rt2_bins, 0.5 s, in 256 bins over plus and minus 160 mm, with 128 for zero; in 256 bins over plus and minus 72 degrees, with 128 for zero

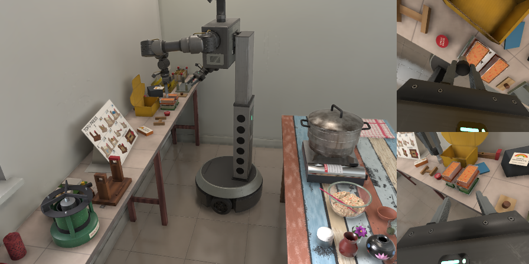R 348 -134 948, 59 64 -50, 73 -68 0, 60. L 454 100 961, 0 0 -100, 48 -88 0, 29. Base. Camera -538 2156 1794, 30 -83 -46, -95 -32 -4

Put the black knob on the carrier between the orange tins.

0 128 128 128 128 128 128 116 137 69 117 128 128 129 255 128 128 128
